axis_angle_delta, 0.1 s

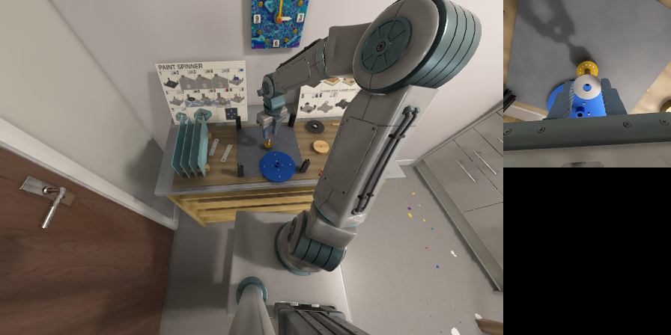R 488 101 118, 0 0 -100, 59 -81 0, 37. Base. Camera -9 153 660, 51 3 -86, 5 -100 0

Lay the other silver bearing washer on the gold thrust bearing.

position: 0.0 -0.1 -1.0; rotation: -0.56 0.12 0.82 0.2; gripper: 3.1
base: 0.0 0.0 0.0
